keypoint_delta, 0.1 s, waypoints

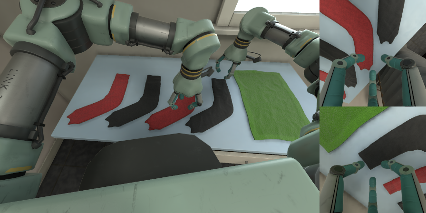R 340 453 514, 0 100 0, -92 0 -39, 46, tips 0 -31 147, 27 16 146, -27 16 146. L 86 399 281, -1 100 0, 86 0 -51, 44, tips 0 31 147, 26 -15 146, -26 -15 146. Base. Head -8 56. Camera 1359, 0 83 55, 100 0 0

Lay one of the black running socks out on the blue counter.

R501505500504500504496500500t500499500i500501500m500501500 L561524484508500502497501500t500500500i501499500m500500500 E499500
